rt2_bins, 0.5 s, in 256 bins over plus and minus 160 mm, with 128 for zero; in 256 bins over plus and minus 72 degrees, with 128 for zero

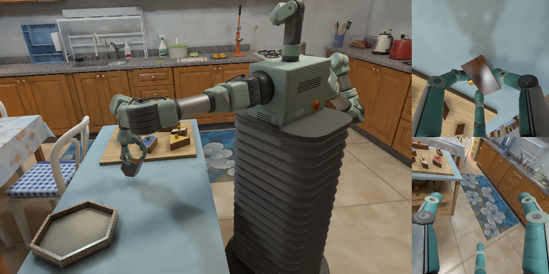R 287 -417 293, 86 31 -40, 30 -95 -9, 142, tips 0 -82 147, 71 41 147, -71 41 147. L 365 535 100, 0 -1 -100, -54 84 -1, 47, tips 0 35 147, 25 -17 145, -25 -17 146. Base. Camera -600 888 665, 72 -55 -43, -62 -78 -4

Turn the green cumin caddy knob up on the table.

0 128 128 128 128 128 128 0 128 128 128 128 128 128 128 128 128 142 120 123 132 143 88 204 128 128 128 128 128 128 129 128 128 128 128 128
